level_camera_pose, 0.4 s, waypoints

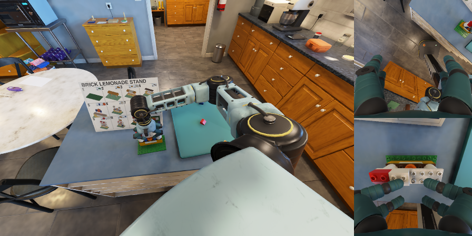R -140 541 299, -2 100 1, 98 2 19, 30, tips 19 -22 107, 19 24 109, -19 24 109, -19 -24 109. L -466 82 -81, 0 100 0, 75 0 66, 112, tips 19 66 131, 19 -66 131, -19 -66 131, -19 66 131. Base. Head -41 52. Camera 646, 0 79 61, 100 0 0
R465635325498600501598502519030t500500500i500500500m500500500r500500500 L384520230500600500575500566112t500500500i500500500m500500500r500500500 B500500500 E500500

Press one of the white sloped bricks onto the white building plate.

R466631325500600500598500519032t500497504i500499500r500501500 L383520230 E501500
